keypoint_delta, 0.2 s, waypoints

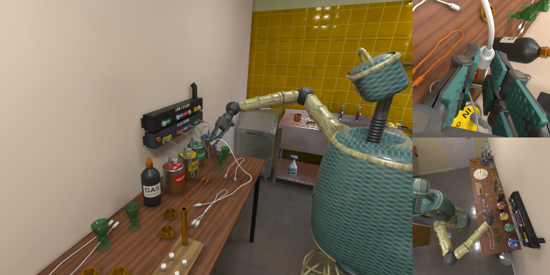R 49 476 1228, -51 72 -48, -79 -61 -9, 16. Base. Camera 804, 0 35 94, 100 -1 0

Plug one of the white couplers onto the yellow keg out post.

R492511570477483499501513524 B500500499
